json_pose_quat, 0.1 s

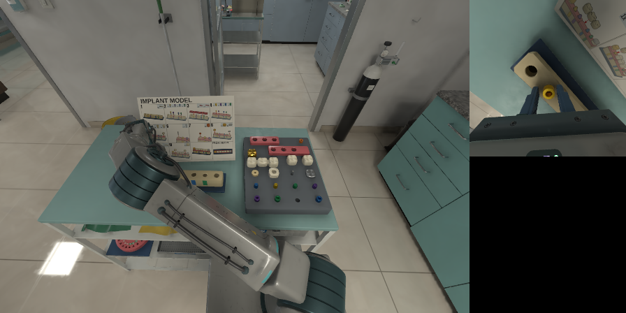R 506 459 75, 0 -1 -100, 78 -63 0, 33. Base. Camera 2 149 736, 66 -1 -75, -2 -100 0
{"arm": {"position": [0.506, 0.459, 0.075], "rotation": [0.003, 0.902, 0.431, -0.004], "gripper": 0.033}, "base": [0.000, 0.000, 0.000]}

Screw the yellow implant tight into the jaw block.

{"arm": {"position": [0.507, 0.458, 0.076], "rotation": [0.000, 0.779, 0.626, -0.001]}}
